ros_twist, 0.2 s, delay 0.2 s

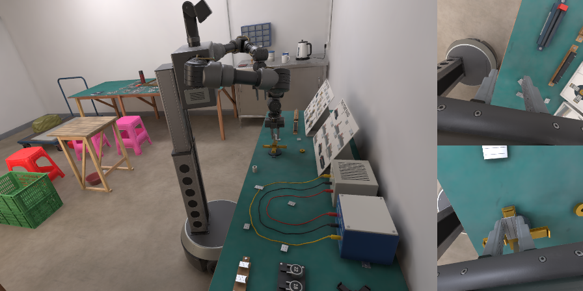R 441 13 83, 1 0 -100, 96 -27 1, 21. L 408 331 231, 1 0 -100, 98 -17 1, 42. Base. Camera 218 -1349 780, -8 88 -46, 99 2 -13

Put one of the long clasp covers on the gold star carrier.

right_twist: {linear: {x: 0.001, y: 0.000, z: -0.048}, angular: {x: -0.02, y: 0.03, z: 0.00}}
right_gripper: {position: 0.000}
left_twist: {linear: {x: 0.000, y: 0.000, z: 0.000}, angular: {x: 0.00, y: 0.00, z: 0.00}}
left_gripper: {position: 0.042}
cmd_vel: {linear: {x: 0.000, y: 0.000}, angular: {z: 0.00}}
